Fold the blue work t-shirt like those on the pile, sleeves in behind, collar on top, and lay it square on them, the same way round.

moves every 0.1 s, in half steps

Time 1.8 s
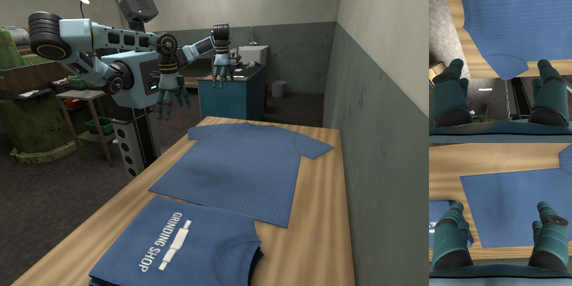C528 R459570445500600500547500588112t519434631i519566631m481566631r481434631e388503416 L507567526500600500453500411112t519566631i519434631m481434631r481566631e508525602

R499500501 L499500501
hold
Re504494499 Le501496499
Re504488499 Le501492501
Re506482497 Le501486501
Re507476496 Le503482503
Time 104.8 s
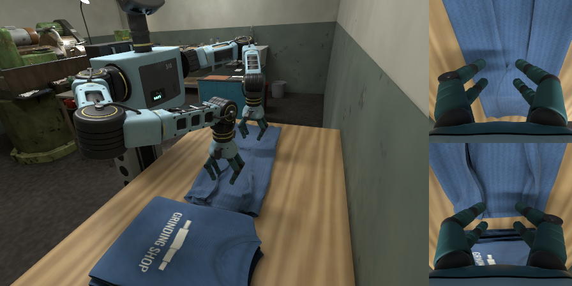C528 R500611396499600500591500459044t518470631i519530631m481530631r481469631e439545351 L533609462500600500410500544045t519530631i519469631m481470631r481530631e532531535

R510498538500498500500 B504487499
R510500535 B503488499
R508500534 B503489499
R507498533e527494516 B503489499
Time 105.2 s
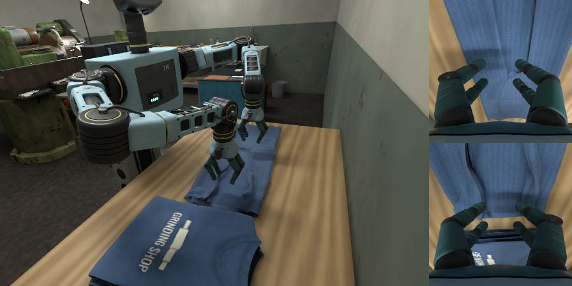C528 R500611396499600500591501459044t518470631i519530631m481530631r481469631e442546348 L531609456500600500410500544045t519530631i519469631m481470631r481530631e531531529

R507498530e521496513 B503489499
R507498527e523494514 B502490499
R504500524e518502513 B502492499
R503500523 B502493499
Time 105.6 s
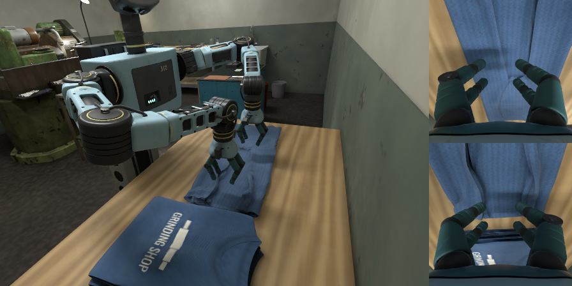C528 R500610396499600500591501459044t518470631i519530631m481530631r481469631e444545346 L530609452500600501410500545045t519530631i519469631m481470631r481530631e530531525

R504500521 B502494499
R504500518 B501494499
R503498514 B501495499
R500498511 B501496500
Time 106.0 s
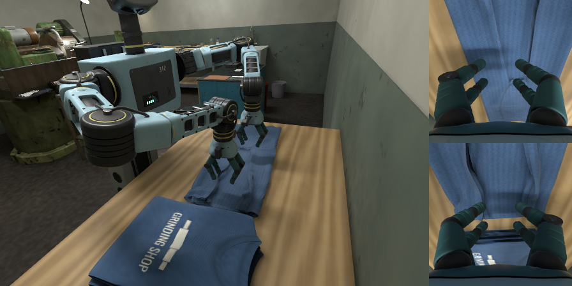C528 R500611397499600500591501459044t518470631i519530631m481530631r481469631e445546345 L530609449500600500411500545045t519530631i519469631m481470631r481530631e530531522

hold
R500500506
hold
hold
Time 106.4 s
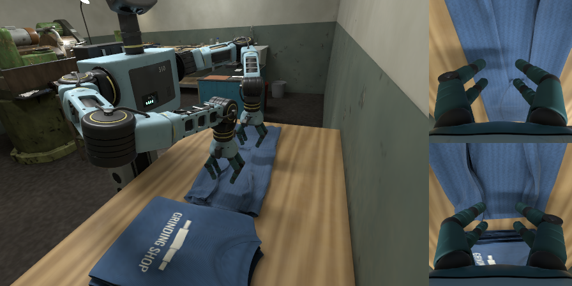C528 R500611397499600500591501459044t518470631i519530631m481530631r481469631e445546345 L529609449500600500411500545045t519530631i519469631m481470631r481530631e530531522

hold
hold
R494500500500496500500t500501500i500499500m500499500r500502500 L497498492500496500500t500499500m500501500r500499500
R490498501500490500500t500506499i500492499m500492499r500509499 L497498483500490500500t500494499i500508499m500509499r500492499
R486498503500486500500t500503500i500497500m500497500r500503500 L496500473500484500500t500497500i500503500m500503500r500497500
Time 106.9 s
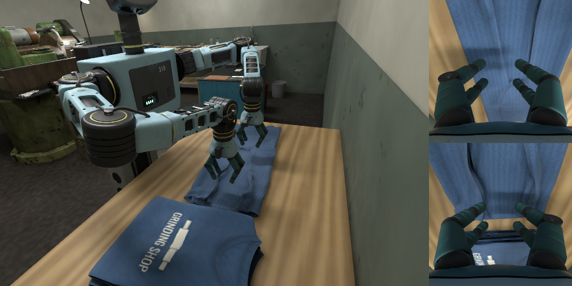C528 R500611397499600500591501460043t518470631i519530631m481530631r481470631e445546345 L529609448500600500410500544044t519530631i519470631m481470631r481530631e530531521

R484498504500482500500t500506499i500491499m500491499r500509498 L496500465500480500500t500494499i500509499m500509498r500491499
R482500504500478500500t500499501i500501501m500501501r500499501 L494500458500478500500t500500501i500500501m500499501r500501501
R479500504500474500500 L493498453500474500500
R477500506500470500500r500496501 L493500448499470499500i500497501m500496501
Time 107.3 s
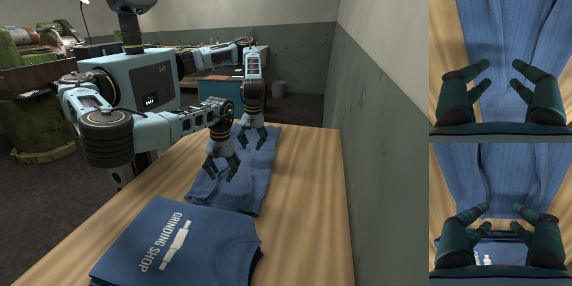C528 R497611398499600500596501471035t518474631i519525631m481525631r481475631e444546344 L529609442499600501405499532035t519526631i519475631m481475631r481525631e531531514

R476500504500468500500t500499500 L492498443499468499500t500501500m500498500
R475500506500466500500 L492500441499464499500
R475500506500464500500 L492500438499462499500
R473500507500462500500 L490502436499460499500
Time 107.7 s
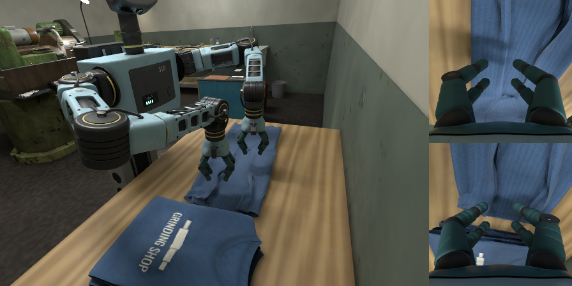C528 R494611399500600500599500489038t518473631i519527631m481527631r481473631e443546343 L528609432500600501401500513038t519527631i519473631m481473631r481527631e533531505

R473500507500460500500 L492500435499460499500
R472500506500458500500 L490500434499458499500
R472500506500456500500 L489502435500456500500
R472502506500456500500e490492493 L487502434500454500500e490500431
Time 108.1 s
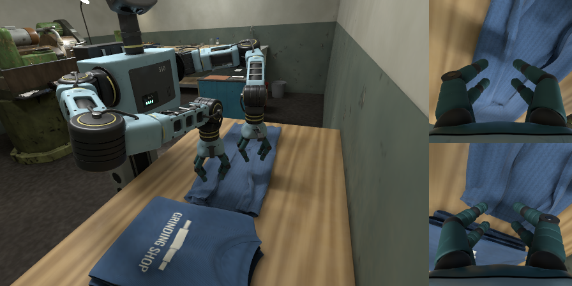C528 R490611400500600500599500513038t518473631i519527631m481527631r481473631e441546342 L527610422500600501401500490038t519527631i519473631m481473631r481527631e532532494

R472502506500454500500 L487502434499454499500
R473502504500454500500 L489502435499452499500
R473502504500454500500 L487504436499452499500
R475502506500454500500 L487504439499452499500
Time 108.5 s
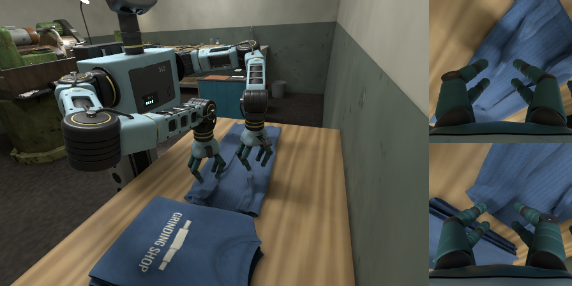C528 R485611400500600500593500538038t518473631i519527631m481527631r481473631e439545340 L525610411500600501407500464038t519527631i519473631m481473631r481527631e530532483

R475504506500454500500 L486506441499454499500
R476504504500456500500 L485506445499454499500
R476504504500456500500 L485506445499454499500
R477504503500456500500 L485506448499456499500
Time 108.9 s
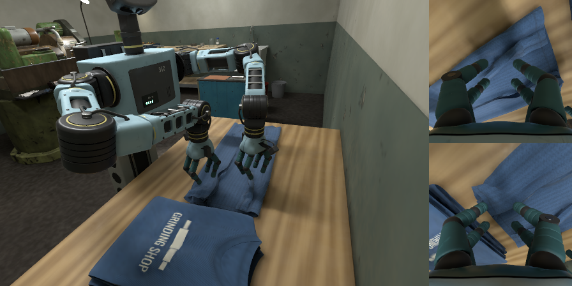C528 R482612401501600500580500560038t518473631i519527631m481527631r481473631e437545339 L523612401500600501419500441038t519527631i519473631m481473631r481527631e527534474

R477504503499458501500 L485506450499456499500
R480504503499460501500 L483506455499458499500
R483504503500460500500 L485506459499460499500
R483508503500462500500 L485510462499462499500
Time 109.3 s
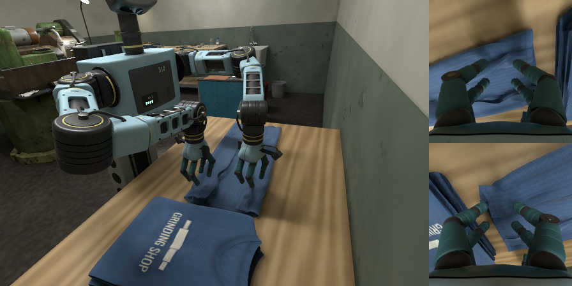C528 R479613401500600500566500575038t518473631i519527631m481527631r481473631e436545339 L521613394500600501434501425038t519527631i519473631m481473631r481527631e523536466

R484512501500466500500 L486514466499466499500
R484518501500468500500e496500499 L487520470499468499500
R487524501500472500500 L489524475499472499500
R490526501500474500500 L489526477497474500500
